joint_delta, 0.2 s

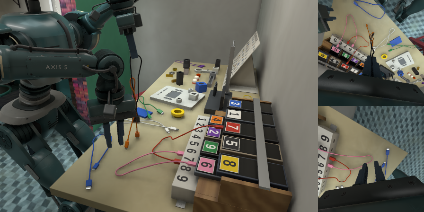R joints 111 53 -113 102 101 -82 95, 463 -265 140, 0 0 -100, -76 -65 0, 20. L joints 124 2 -95 79 -67 95 -79, 432 -51 320, 18 8 -98, -43 90 0, 2. Torso joints 348. Base. Camera 735 -716 503, -28 85 -45, 95 32 1

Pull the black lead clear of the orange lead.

R497500503497509501503500 L502500500500499501500498 B500500500
